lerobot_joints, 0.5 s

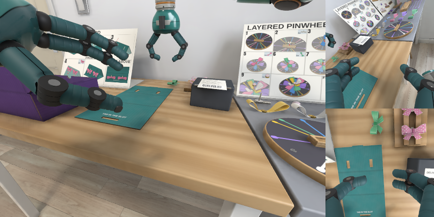R joints 96 57 -49 80 -108 103 -7, 625 -252 134, 14 -11 -98, -67 -74 -1, 48, tips 0 -33 129, 12 31 130, -12 31 130. L joints 65 52 -38 131 -97 52 -129, 374 -47 137, 0 -87 -49, -90 21 -38, 87, tips 0 53 146, 12 -52 147, -12 -52 147. Torso joints 393. Base. Head -24 25. Camera 181 -38 170, 83 -37 -43, -41 -91 0
{"right_j1.pos": 96.4, "right_j2.pos": 56.8, "right_j3.pos": -49.3, "right_j4.pos": 80.3, "right_j5.pos": -107.8, "right_j6.pos": 103.0, "right_j7.pos": -7.5, "right_grip.pos": 38, "right_thumb_x.pos": 0.0, "right_thumb_y.pos": -33.2, "right_thumb_z.pos": 129.4, "right_index_x.pos": 11.5, "right_index_y.pos": 31.5, "right_index_z.pos": 130.3, "right_middle_x.pos": -11.5, "right_middle_y.pos": 31.5, "right_middle_z.pos": 130.3, "left_j1.pos": 64.7, "left_j2.pos": 51.6, "left_j3.pos": -37.9, "left_j4.pos": 131.0, "left_j5.pos": -97.2, "left_j6.pos": 51.7, "left_j7.pos": -128.9, "left_grip.pos": 69, "left_thumb_x.pos": 0.0, "left_thumb_y.pos": 52.9, "left_thumb_z.pos": 145.6, "left_index_x.pos": 11.5, "left_index_y.pos": -51.7, "left_index_z.pos": 146.9, "left_middle_x.pos": -11.5, "left_middle_y.pos": -51.7, "left_middle_z.pos": 146.9, "t1.pos": 392.8, "forward.pos": 0.0, "left.pos": 0.0, "turn_left.pos": 0.0, "pan.pos": -24.1, "tilt.pos": 25.2}

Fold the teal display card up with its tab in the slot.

{"right_j1.pos": 93.3, "right_j2.pos": 53.1, "right_j3.pos": -50.0, "right_j4.pos": 70.6, "right_j5.pos": -106.2, "right_j6.pos": 98.3, "right_j7.pos": -13.9, "right_grip.pos": 38, "right_thumb_x.pos": 0.0, "right_thumb_y.pos": -33.7, "right_thumb_z.pos": 129.8, "right_index_x.pos": 11.5, "right_index_y.pos": 32.2, "right_index_z.pos": 131.0, "right_middle_x.pos": -11.5, "right_middle_y.pos": 32.2, "right_middle_z.pos": 131.0, "left_j1.pos": 64.7, "left_j2.pos": 51.6, "left_j3.pos": -37.9, "left_j4.pos": 130.9, "left_j5.pos": -97.1, "left_j6.pos": 51.7, "left_j7.pos": -128.9, "left_grip.pos": 69, "left_thumb_x.pos": 0.0, "left_thumb_y.pos": 53.0, "left_thumb_z.pos": 145.6, "left_index_x.pos": 11.5, "left_index_y.pos": -51.6, "left_index_z.pos": 146.9, "left_middle_x.pos": -11.5, "left_middle_y.pos": -51.6, "left_middle_z.pos": 146.9, "t1.pos": 392.8, "forward.pos": 0.0, "left.pos": 0.1, "turn_left.pos": 0.0, "pan.pos": -24.1, "tilt.pos": 25.2}
